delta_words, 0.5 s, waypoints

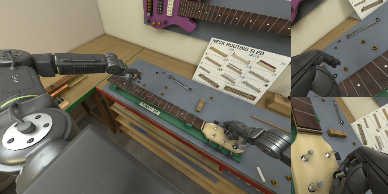R 395 554 208, 2 100 2, -4 -2 100, 8, tips 15 24 91, 15 51 92, 5 38 54, -8 35 49, -18 35 44. L -62 480 480, 12 99 -8, -56 0 -83, 81, tips 12 8 104, 20 -84 106, 5 -87 105, -9 -34 55, -18 -33 50. Base. Head 33 52. Camera 616, 0 79 61, 100 0 0

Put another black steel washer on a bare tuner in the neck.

R down 2 tipaway 0 close 8t500503499i500496498m500500500r500500500l500500500 L right 0 close 15t500501499i494495498m499541479r500500500l500500500 B500500500
